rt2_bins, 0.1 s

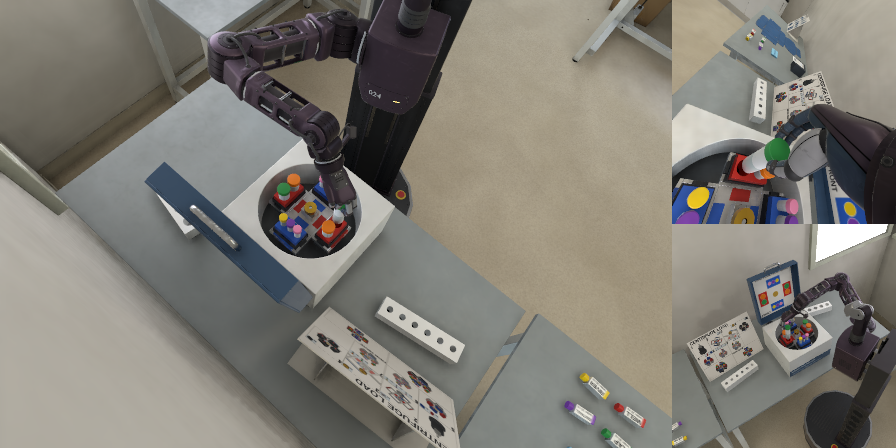R 459 -2 1049, -1 2 -100, 63 78 1, 27, tips 13 18 105, 20 57 106, 5 58 105, -9 35 47, -18 36 43. Base. Camera 891 54 1932, -39 -5 -92, -35 93 10

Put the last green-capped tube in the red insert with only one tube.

0 129 128 127 128 128 128 217 128 128 128 128 128 128 128 128 128 128 128 128 128 128 128 128 128 128
